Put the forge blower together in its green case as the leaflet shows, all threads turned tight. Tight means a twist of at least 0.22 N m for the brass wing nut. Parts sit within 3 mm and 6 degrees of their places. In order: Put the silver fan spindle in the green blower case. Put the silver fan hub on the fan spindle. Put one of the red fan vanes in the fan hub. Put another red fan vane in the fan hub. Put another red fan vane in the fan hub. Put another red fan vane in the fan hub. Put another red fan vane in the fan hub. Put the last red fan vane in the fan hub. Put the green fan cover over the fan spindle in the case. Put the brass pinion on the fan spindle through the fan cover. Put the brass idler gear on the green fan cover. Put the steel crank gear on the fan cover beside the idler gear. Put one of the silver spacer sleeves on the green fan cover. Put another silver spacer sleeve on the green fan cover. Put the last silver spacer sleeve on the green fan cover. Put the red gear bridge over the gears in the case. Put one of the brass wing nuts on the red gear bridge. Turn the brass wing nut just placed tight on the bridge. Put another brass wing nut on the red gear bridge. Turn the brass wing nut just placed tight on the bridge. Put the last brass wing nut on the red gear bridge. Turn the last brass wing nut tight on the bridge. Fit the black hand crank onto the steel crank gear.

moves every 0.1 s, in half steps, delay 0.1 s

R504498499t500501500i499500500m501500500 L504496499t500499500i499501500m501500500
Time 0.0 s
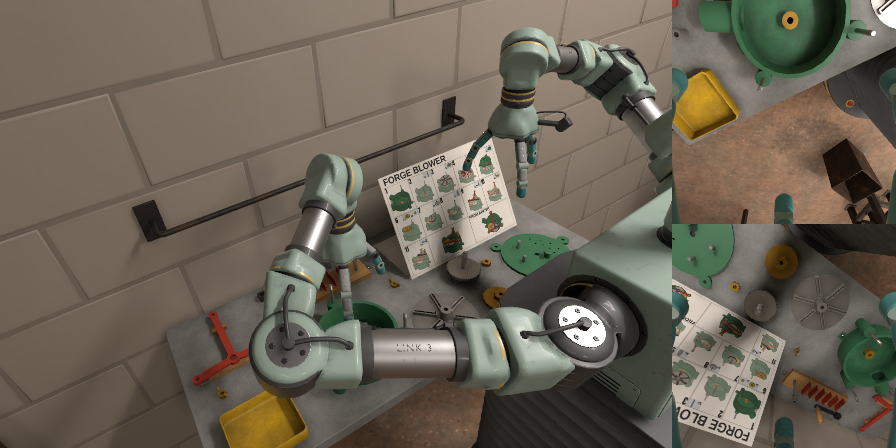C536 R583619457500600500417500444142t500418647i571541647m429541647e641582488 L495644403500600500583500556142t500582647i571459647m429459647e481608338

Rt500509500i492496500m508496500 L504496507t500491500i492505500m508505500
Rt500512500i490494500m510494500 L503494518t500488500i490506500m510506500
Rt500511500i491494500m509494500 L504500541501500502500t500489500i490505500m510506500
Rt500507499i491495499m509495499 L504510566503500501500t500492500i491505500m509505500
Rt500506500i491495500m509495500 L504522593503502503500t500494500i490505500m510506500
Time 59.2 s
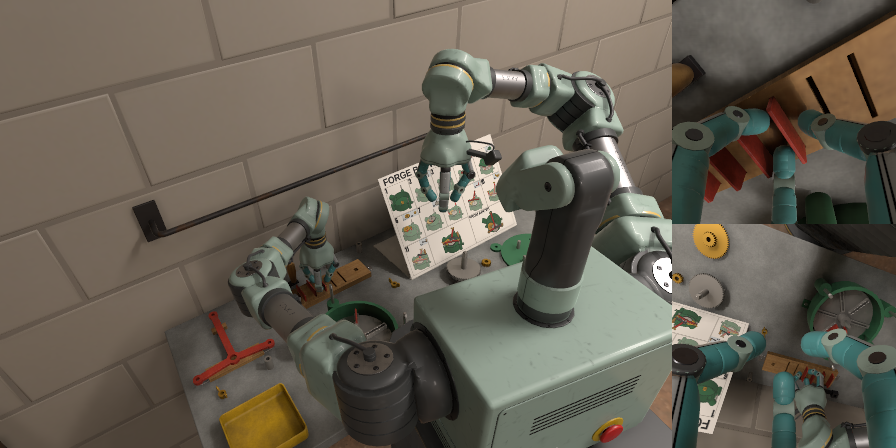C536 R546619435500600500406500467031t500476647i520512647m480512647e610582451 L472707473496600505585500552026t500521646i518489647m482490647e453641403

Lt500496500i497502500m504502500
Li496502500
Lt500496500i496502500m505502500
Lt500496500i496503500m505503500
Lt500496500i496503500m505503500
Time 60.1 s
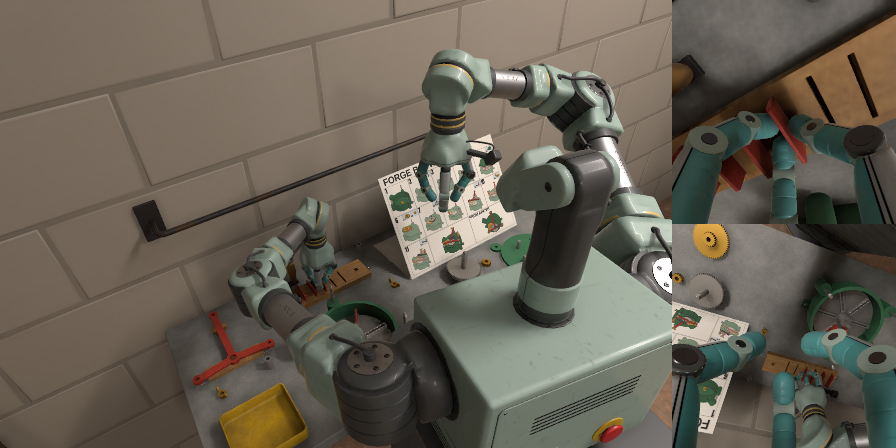C536 R546618435500600500406500467031t500476647i520512647m480512647e610582451 L472707473496600506585500552008t500512647i511494647m491494647e453642403

Li495504500
Lt500496499i497503498m505503498
Lt500489495i492505494m511507494
Lt500484492i486509489m517510489
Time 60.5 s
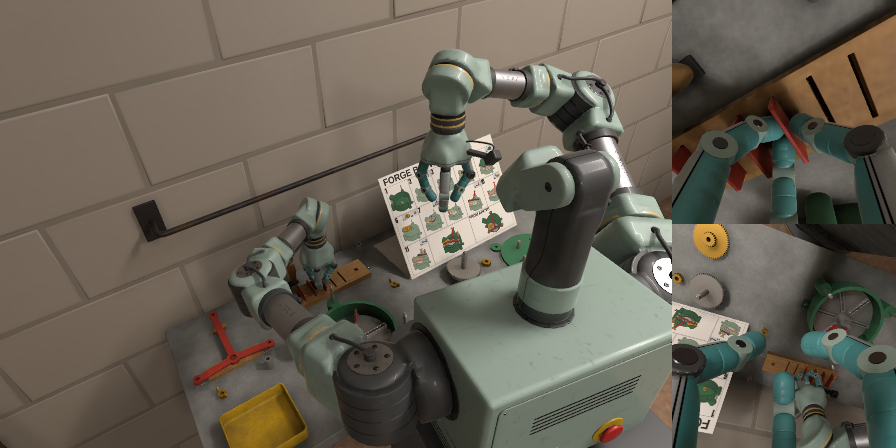C536 R546619435500600500406500467031t500476647i520512647m480512647e610582451 L472707473496600506585500552004t500513647i507496648m492495647e453641403

Lt500484492i484510488m517511488
L501496497t500485492
L501490497m516511489
L501484497m516512489
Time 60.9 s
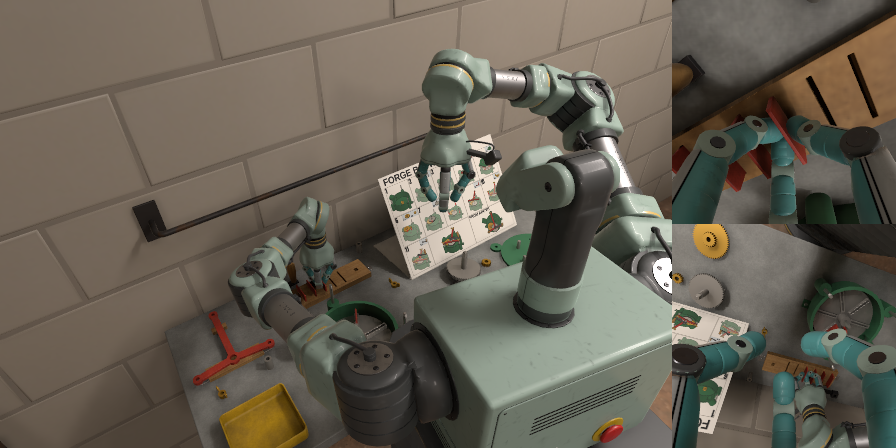C536 R546619435500600500406500467031t500476647i520512647m480512647e610582451 L472707473496600506585500552000t500510646i506496646m495496646e453642403

L499476498
L501472497
L501468497
L501468497i484510488m517511488
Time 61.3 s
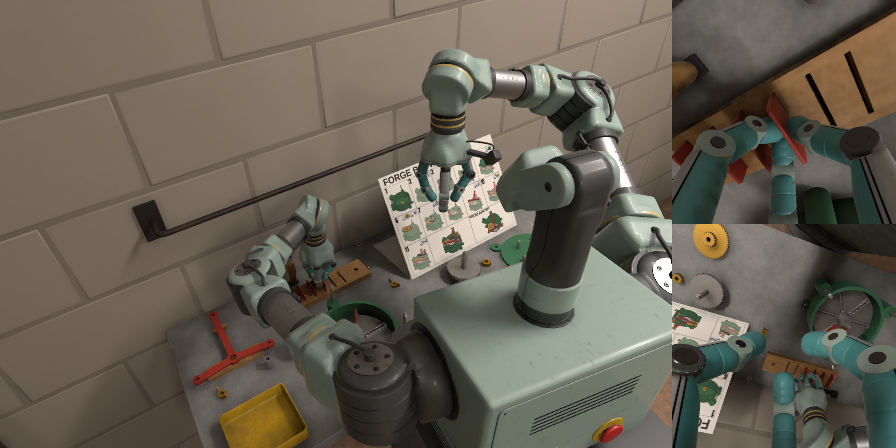C536 R546619435500600500406500467031t500476647i520512647m480512647e610582451 L472704473496600506585500552000t500510646i506496646m495496646e452640403

L499476498
hold
hold
hold
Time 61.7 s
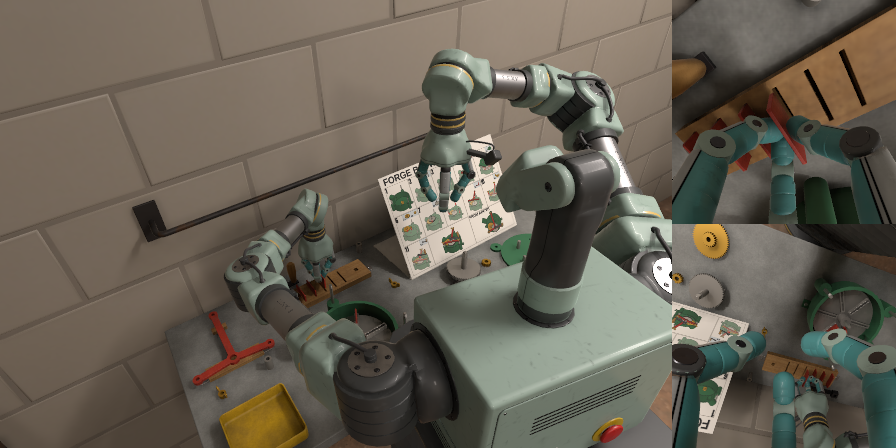C536 R546618435500600500406500467031t500476647i520512647m480512647e610582451 L472701473496600506585500552000t500510646i506496646m495496646e452638403

L501496497
hold
L503494497
L507478489
L517460480
L532436461
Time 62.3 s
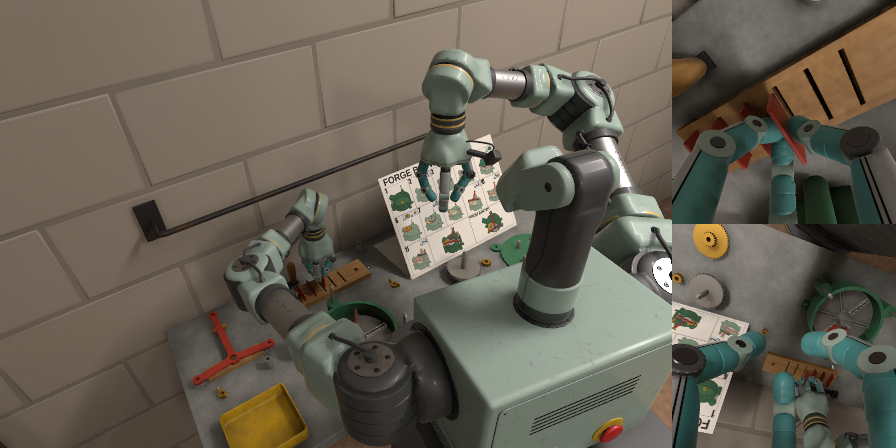C536 R546619435500600500406500467031t500476647i520512647m480512647e610582451 L472700473496600505585500552000t500510646i506496646m495496646e451637403

L547418441
L560408425
L564408417
L563422420498512501500
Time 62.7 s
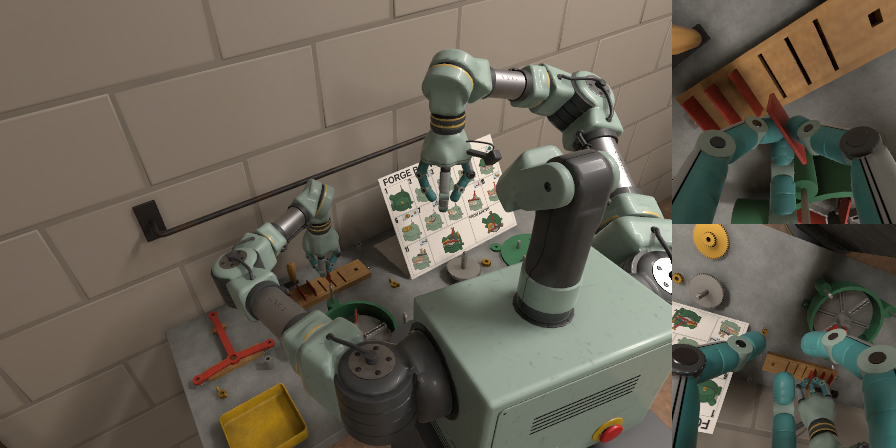C536 R546618435500600500406500467031t500476647i520512647m480512647e610582451 L478689466496600506585500552000t500510646i506496646m495496646e447631400

L557440428497526499500
L552456433496546499500e492476494
L549468436496560499500e491484492
L550478438494570500500
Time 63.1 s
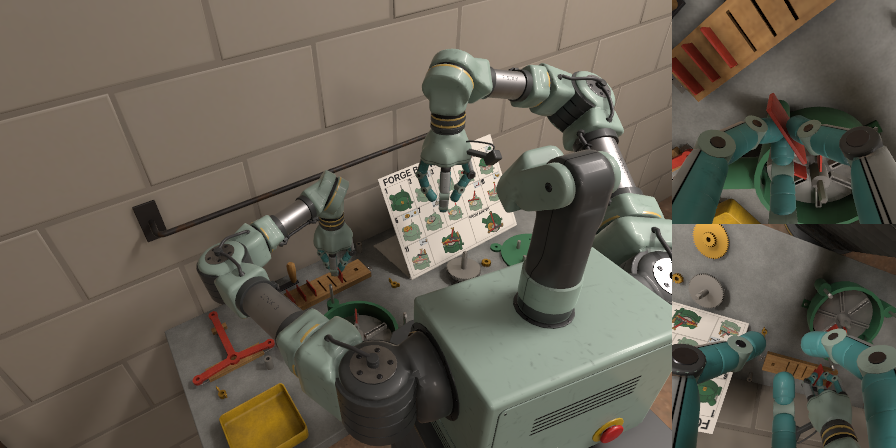C536 R546618435500600500406500467031t500476647i520512647m480512647e610582451 L487679454497600506591500542000t500510646i506496646m495496646e443625397

L548488439496574499500
L547498441496574499500
L543506444495576497500
L542514447497576497500
